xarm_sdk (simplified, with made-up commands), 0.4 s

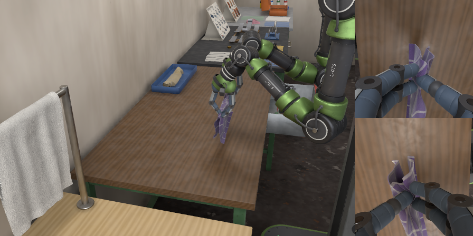R 423 -146 1015, 0 0 -100, -100 5 0, 0, tips 0 -10 145, 12 3 146, -12 3 147. L 422 58 1014, 0 0 -100, 100 0 0, 0, tips 0 12 144, 12 -2 146, -12 -2 145. Base. Camera 224 1233 1585, 28 -85 -45, -96 -30 -3
right.set_servo_cartesian([423.1, -146.3, 1014.8, 179.9, 0.0, -92.8])
right.set_gripper_position(0)
right.move_thumb(0.0, -9.8, 144.7)
right.move_index(11.5, 3.4, 146.1)
right.move_middle(-11.5, 3.4, 147.0)
left.set_servo_cartesian([422.4, 58.4, 1013.9, 179.9, 0.1, 89.9])
left.set_gripper_position(0)
left.move_thumb(0.0, 11.7, 144.3)
left.move_index(11.5, -2.1, 146.2)
left.move_middle(-11.5, -1.8, 145.4)
base.move(0.0, 0.0, 0.0)

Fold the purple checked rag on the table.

right.set_servo_cartesian([401.6, -146.5, 1013.7, 178.1, -0.1, -92.8])
right.set_gripper_position(3)
right.move_thumb(0.0, 1.9, 139.9)
right.move_index(11.5, -5.2, 142.3)
right.move_middle(-11.5, -7.9, 141.9)
left.set_servo_cartesian([400.8, 58.2, 1012.8, 182.0, 0.1, 89.9])
left.move_thumb(0.0, 0.8, 139.3)
left.move_index(11.5, 7.4, 141.3)
left.move_middle(-11.5, 5.8, 141.7)
base.move(0.0, -0.1, 0.0)
